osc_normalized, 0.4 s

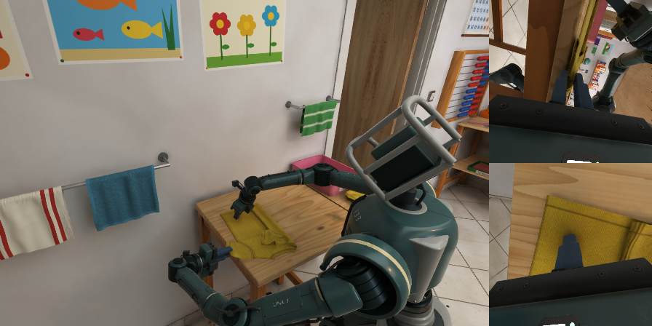R 633 -38 17, 41 0 -91, 3 -100 2, 0. L 519 148 12, -21 -96 -20, -4 -20 98, 12. Base. Camera -16 735 762, 56 -71 -43, -78 -62 1

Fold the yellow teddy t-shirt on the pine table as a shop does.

[0.000, 0.000, 0.000, 0.000, 0.000, 0.000, 0.99, -0.001, 0.010, -0.022, 0.000, 0.000, 0.000, 0.88, 0.000, 0.000, 0.000]
